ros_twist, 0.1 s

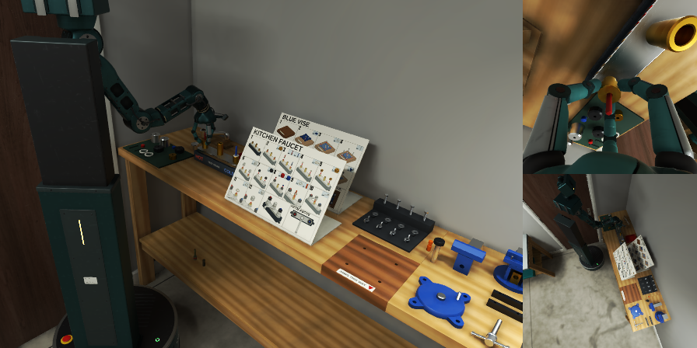R 399 -367 98, 0 0 -100, -82 57 0, 30, tips 0 -23 151, 19 11 151, -21 12 152. Base. Camera -1285 -526 791, 89 -6 -45, -4 -100 5

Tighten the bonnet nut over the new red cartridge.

twist: {linear: {x: 0.003, y: -0.002, z: 0.001}, angular: {x: -0.01, y: -0.04, z: 1.01}}
gripper: {position: 0.031}
thumb: {thumb_x: 0.000, thumb_y: -0.021, thumb_z: 0.006}
index: {index_x: 0.025, index_y: 0.010, index_z: 0.005}
middle: {middle_x: -0.026, middle_y: 0.016, middle_z: 0.006}
cmd_vel: {linear: {x: 0.000, y: 0.000}, angular: {z: 0.00}}
